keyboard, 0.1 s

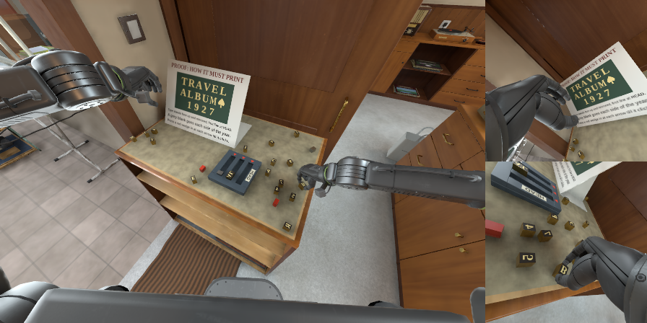R 219 503 317, 0 100 0, -43 0 90, 9, tips 13 23 104, 13 53 105, 5 37 59, -8 34 53, -17 33 48. L -238 224 425, 3 88 47, -4 47 -88, 31, tips 13 -18 104, 18 -61 105, 3 -61 105, -10 -62 102, -23 -64 92. Base. Camera 539, 0 76 65, 100 0 0

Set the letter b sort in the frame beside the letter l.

R> r8 x9 middle 0 0 -2 ring 0 0 -1
